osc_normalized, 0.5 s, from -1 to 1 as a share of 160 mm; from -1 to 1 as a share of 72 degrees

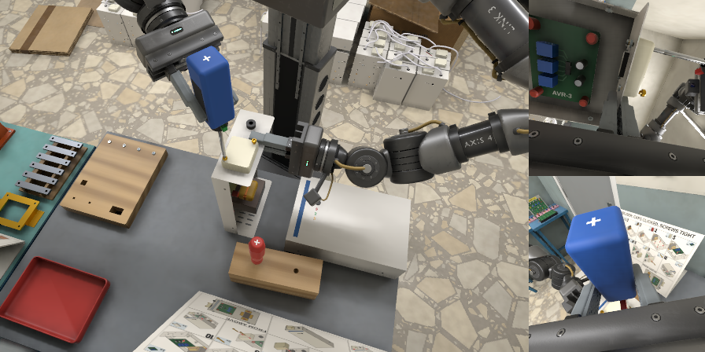R 469 178 421, 30 83 -47, 94 -34 0, 42. L 389 189 259, 30 -95 0, 0 0 100, 3. Base. Camera 708 425 794, -42 -28 -86, -56 83 0

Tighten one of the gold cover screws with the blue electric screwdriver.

[0.001, 0.005, -0.008, 0.000, 0.000, 0.000, 0.42, 0.000, 0.000, 0.000, 0.000, 0.000, 0.000, 1.00, 0.000, 0.000, 0.000]
